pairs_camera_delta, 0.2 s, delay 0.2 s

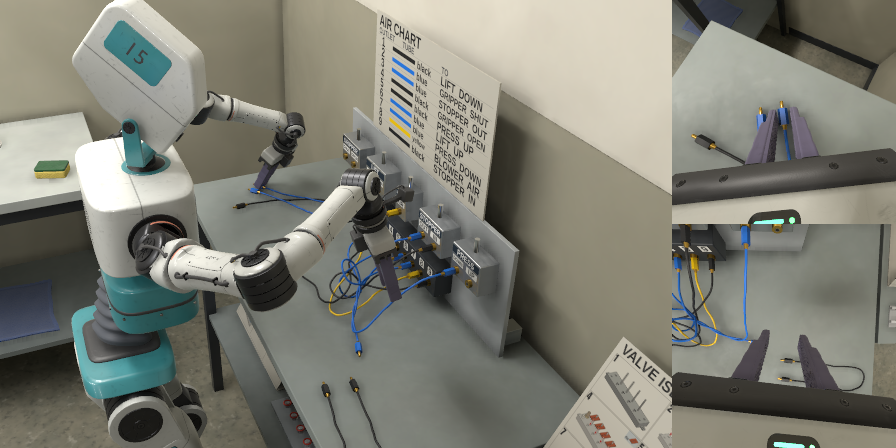R 112 130 1569, 26 78 57, 26 51 -82, 45. L -234 -131 2386, -43 60 67, 52 -45 73, 21. Base. Camera 2010, 1 -85 -52

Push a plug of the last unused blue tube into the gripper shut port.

R: position x=+0 y=+0 z=+0 | L: position x=+1 y=+2 z=+1 rotation rx=+0.0 ry=+0.1 rz=+0.0 grip=-21
